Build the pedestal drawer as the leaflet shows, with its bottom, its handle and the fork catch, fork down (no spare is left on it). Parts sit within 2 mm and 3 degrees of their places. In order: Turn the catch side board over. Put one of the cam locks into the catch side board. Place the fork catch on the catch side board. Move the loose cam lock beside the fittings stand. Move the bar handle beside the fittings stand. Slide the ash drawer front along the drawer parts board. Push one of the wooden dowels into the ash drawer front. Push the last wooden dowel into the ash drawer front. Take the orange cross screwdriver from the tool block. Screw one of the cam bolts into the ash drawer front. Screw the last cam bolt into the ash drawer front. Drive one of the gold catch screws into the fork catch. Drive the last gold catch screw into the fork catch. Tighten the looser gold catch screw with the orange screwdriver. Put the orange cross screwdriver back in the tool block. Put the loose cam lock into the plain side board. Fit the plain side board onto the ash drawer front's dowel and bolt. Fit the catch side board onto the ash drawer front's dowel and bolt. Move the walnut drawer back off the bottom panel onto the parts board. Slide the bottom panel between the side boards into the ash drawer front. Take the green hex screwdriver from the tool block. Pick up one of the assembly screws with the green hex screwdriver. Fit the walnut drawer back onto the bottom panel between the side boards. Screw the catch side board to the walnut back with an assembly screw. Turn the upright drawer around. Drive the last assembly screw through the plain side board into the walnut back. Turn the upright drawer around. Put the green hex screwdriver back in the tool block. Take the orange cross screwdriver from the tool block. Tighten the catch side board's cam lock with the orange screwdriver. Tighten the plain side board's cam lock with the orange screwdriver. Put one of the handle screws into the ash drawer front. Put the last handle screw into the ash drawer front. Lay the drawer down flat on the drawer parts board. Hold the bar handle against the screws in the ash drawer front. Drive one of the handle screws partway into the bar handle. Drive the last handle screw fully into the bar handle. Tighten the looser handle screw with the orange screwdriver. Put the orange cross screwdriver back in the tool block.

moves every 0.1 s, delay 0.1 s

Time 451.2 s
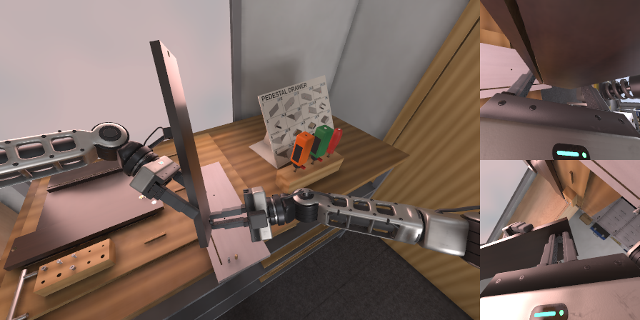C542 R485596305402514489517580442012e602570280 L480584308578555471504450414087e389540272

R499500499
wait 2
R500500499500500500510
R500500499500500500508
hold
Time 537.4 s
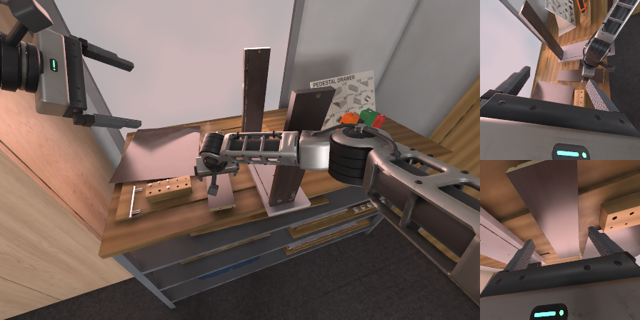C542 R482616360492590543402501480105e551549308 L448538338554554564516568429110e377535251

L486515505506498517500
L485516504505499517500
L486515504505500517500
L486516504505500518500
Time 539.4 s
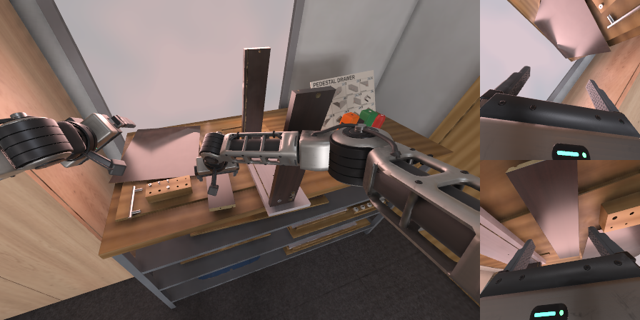C542 R482616360492590543402501480105e550549308 L419569347480552583420540455110e377541252

L488512504500504518500
L488512504500504518500
L489512503500505517500
L490512503500505517500
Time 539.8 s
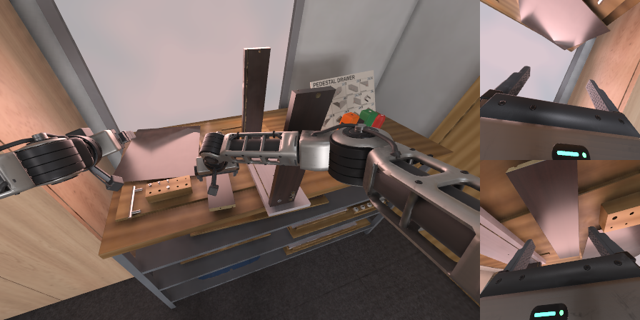C542 R482616360492590543402501480105e550549308 L414574348473546584410519460110e378542252

L489512503499504518500
L489512503499504518500
L489511504500505517500
L489512504500506517500
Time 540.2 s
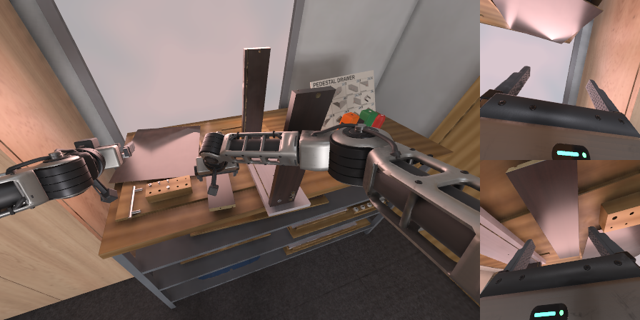C542 R482616360492590543402501480105e550549308 L409579350467539586406493467110e378544252

L489512503499505517500
L490512503498505517500
L491512503498506517500e500499501
L490512503498506517500
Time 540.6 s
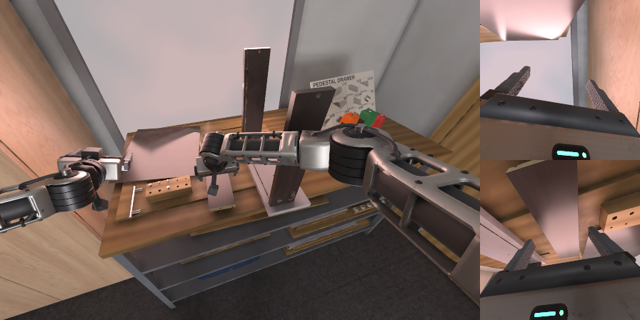C542 R482616360492590543402501480105e551549308 L405584351465531588408468475110e378545251

L490511504498506516500
L490512503498506516500
L491512503498506517500
L491512503498506517500
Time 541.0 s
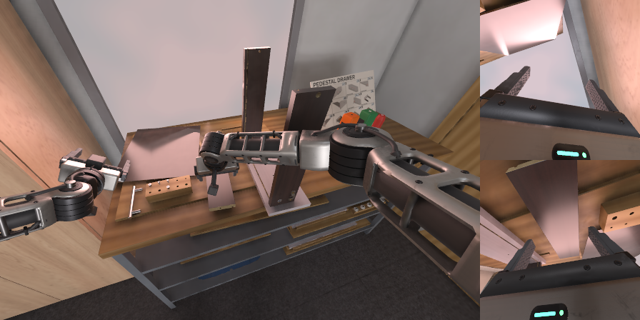C542 R482616360492590543402501480105e551549308 L400589353466525591418445485110e378546252

L491512503498506517500
L490511503498506517500
L491512503498507517500
L492512503498507516500
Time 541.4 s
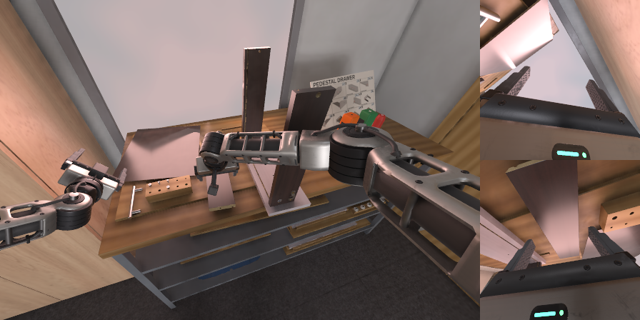C542 R482616360492590543402501480105e551549308 L396594354469519593434425494110e378547252

L491512503498507516500
L491512504498507516500
L492512503497507516500
L492512503497507516500
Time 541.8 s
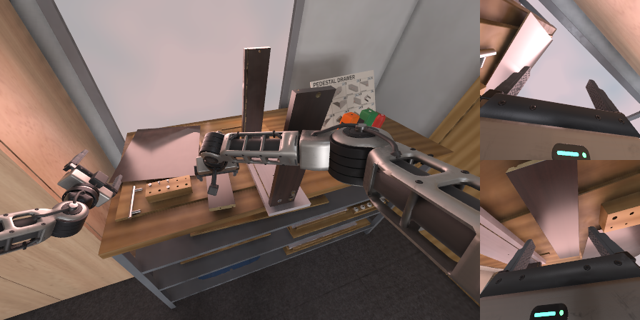C542 R482616360492590543402501480105e551549308 L392601356476515596458409504110e379549252

L491512503497507516500
L491513503497507516500
L492512503498507516500
L493511503498506515500e503501506
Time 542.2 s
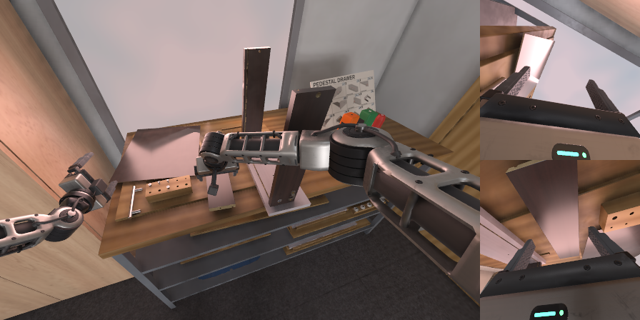C542 R482616360492590543402501480105e551549308 L389605357482514597479403510110e380550253

L495508502498505511500
L496504502499503507500
L498503500
hold
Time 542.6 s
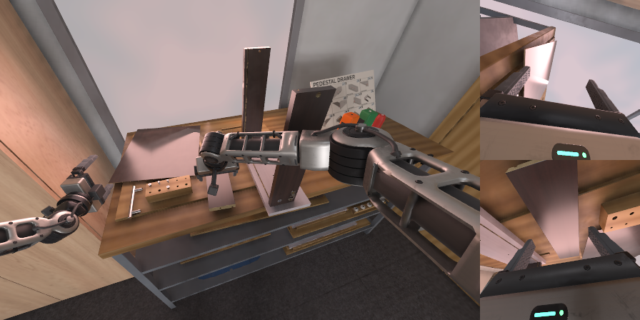C542 R482616360492590543402501480105e551549308 L386609358487514598498401513110e381550255

hold
L500500500500500500500
hold
L500504502
L499508504
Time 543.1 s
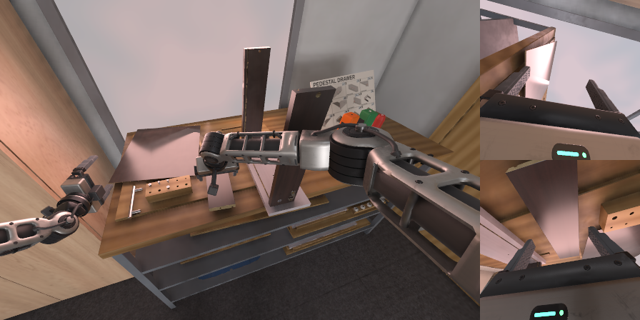C542 R482616360492590543402501480105e551549308 L386609358487514598498401514110e381551255

L499514507
L498517510
L498516513
L497511515
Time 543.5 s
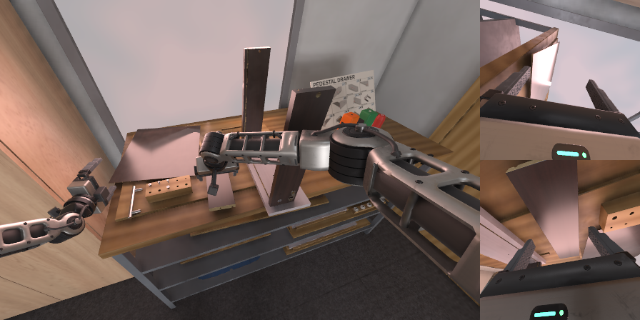C542 R482616360492590543402501480105e551549308 L386615361487514598498401514110e384555259

L497506517
L498502519
L498501520
L498500519
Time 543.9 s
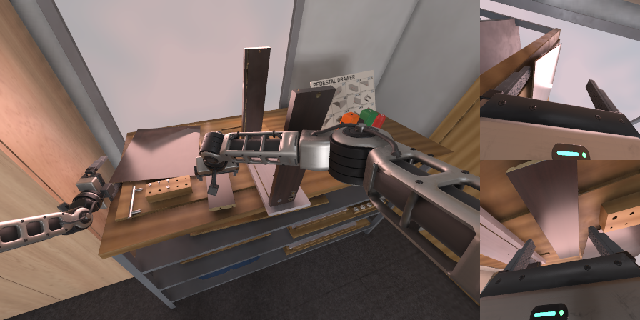C542 R482616360492590543402501480105e551549308 L384618369487514598498401514110e390559265

L498500516499500500500
L498500513500500500460
L498500508500500500460
L500500503500500500460
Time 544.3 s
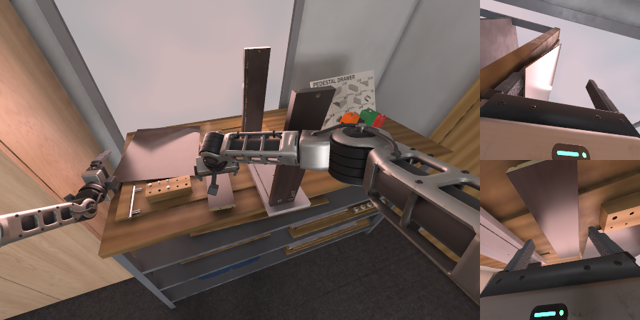C542 R482616360492590543402501480105e551549308 L383618376487514598498401514104e395561270

L500497502500500500460
L500497501500500500460
L500498500500500500465
L500499499
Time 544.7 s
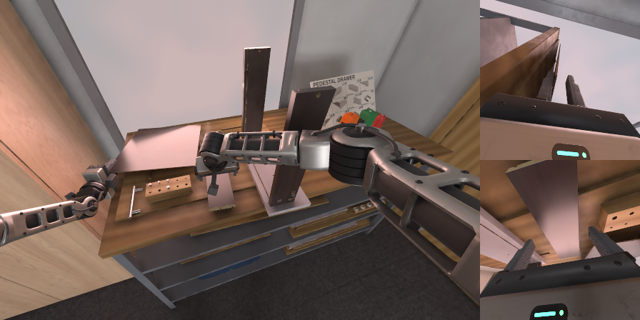C542 R482616360492590543402501480105e551549308 L383618377487514598498401514025e395561270

hold
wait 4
L500499500
hold
hold
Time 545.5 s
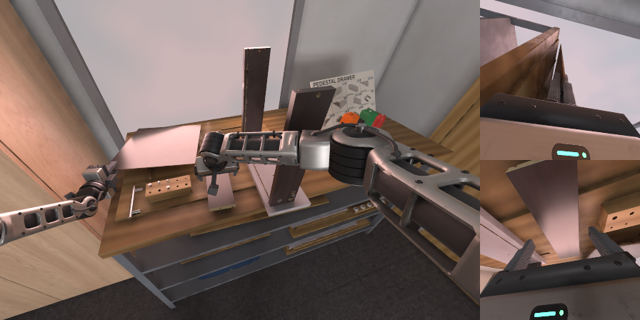C542 R482616360492590543402501480105e551549308 L383617377487514598498401514003e395561270

hold
R498494495499502502483
R495486489497504504500
R490475480495507507500
R487467472493509510500
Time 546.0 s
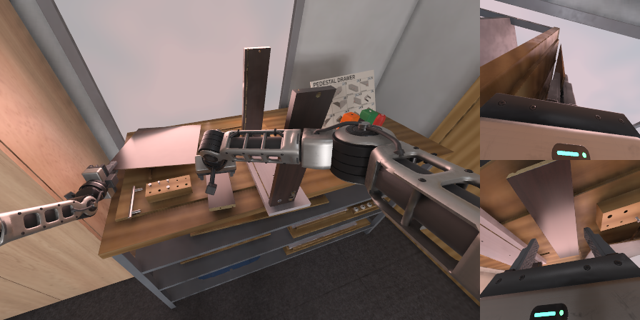C542 R481613358491590542401498483088e552548308 L383617377487514598498401514003e395561270

R485461469492510512500
R485460468492511512500e509486502
R485460467492511512500
R484459467491511512500
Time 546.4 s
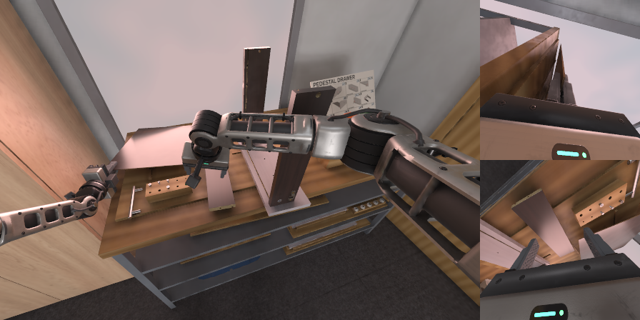C542 R475597344481592534402480499088e556543309 L383618377487514598498401514003e395561270

R484459467491511512500
R484459468492510512500
R484459468492510512500
R484459468491511512500
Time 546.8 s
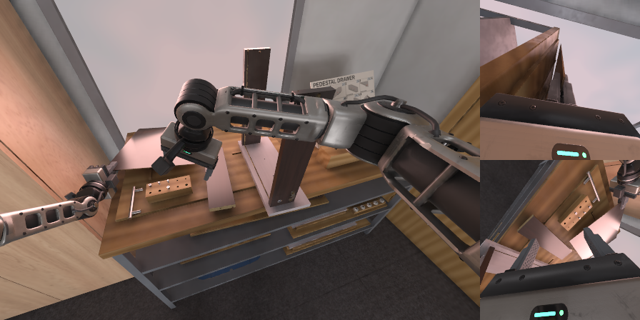C542 R468579330469591527409463519088e557539310 L383618377487514598498401514003e395561270

R484459468491511512500
R486459469492511512500e496487501
R495460472492511512500
R506461476491511513500
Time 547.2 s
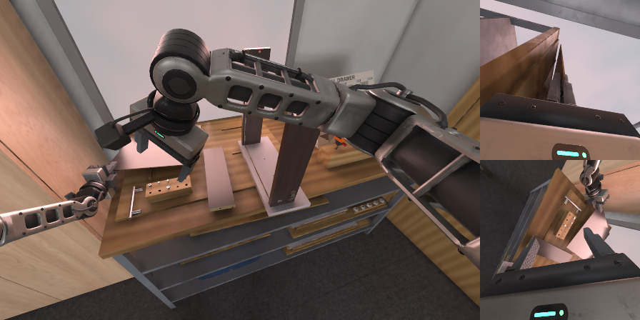C542 R461558314455587521424450541088e555532310 L383617377487514598498401514003e395561270

R520462481491511513500
R530463485492510512500
R535463486492510512500
R535464486491511512500
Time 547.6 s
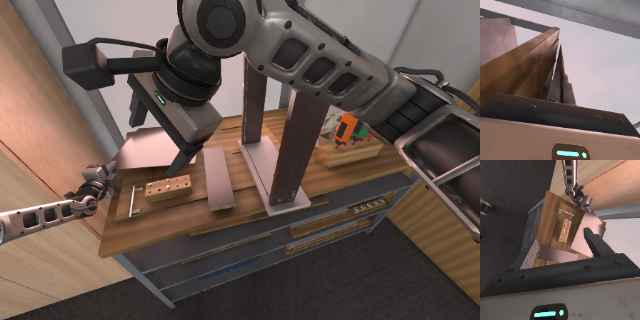C542 R469543307443580519440444557088e563531310 L383617377487514598498401514003e395560270

R535464487491511512500
R535463488492511512500
R536463487492510512500
R536463487492510512500
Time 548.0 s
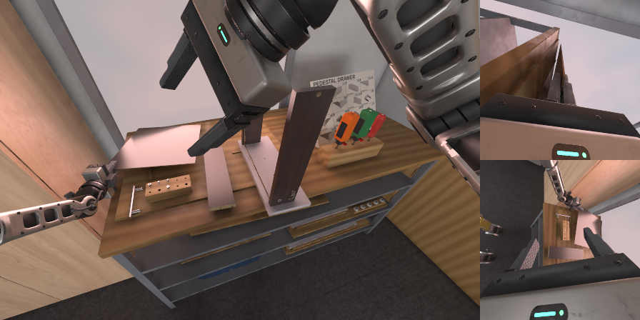C542 R484526301432571521462442572088e578529307 L383617377487514598498401514003e395560270

R534464488492511511500
R530467489492510511500
R516480494493507509500
R502493499496505506500
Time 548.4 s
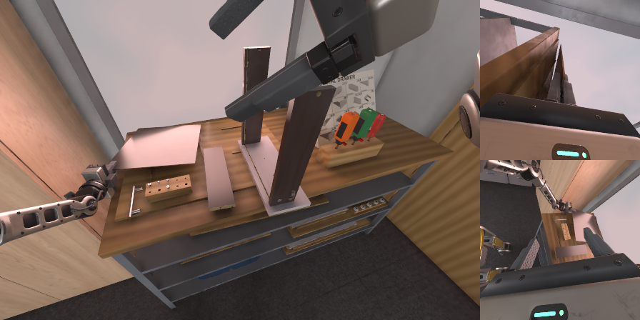C542 R499511296424561524484447583088e591526302 L383617377487514598498401514003e395560270

R491503503498503503500
R488507504
R492506503
Le500507494
